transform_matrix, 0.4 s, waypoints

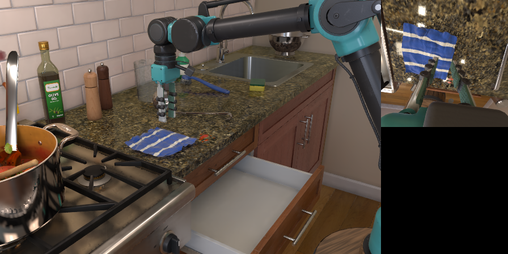R 854 259 990, 0 0 -100, 41 -91 0, 35. Camera -126 761 1414, 79 -47 -39, -51 -86 0
matrix: 0.913 0.407 -0.002 0.854 0.407 -0.913 -0.004 0.259 -0.004 0.003 -1.000 0.990; gripper: 0.035

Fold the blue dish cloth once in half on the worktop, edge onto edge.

matrix: 0.918 0.397 0.000 0.842 0.397 -0.918 0.000 0.246 0.000 0.000 -1.000 0.931
